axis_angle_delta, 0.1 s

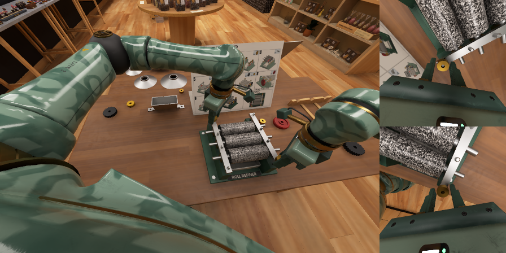R 393 -175 943, 0 0 -100, 92 -39 0, 35. L 471 67 943, -1 0 -100, -98 22 0, 35. Base. Camera 149 29 1321, 53 23 -82, 40 -92 0

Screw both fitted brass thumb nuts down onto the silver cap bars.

right position: 0.0 0.1 0.1; rotation: 0.00 0.00 1.00 27.0
left position: 0.0 -0.1 0.0; rotation: 0.02 0.01 1.00 27.5
base: 0.0 0.0 0.0
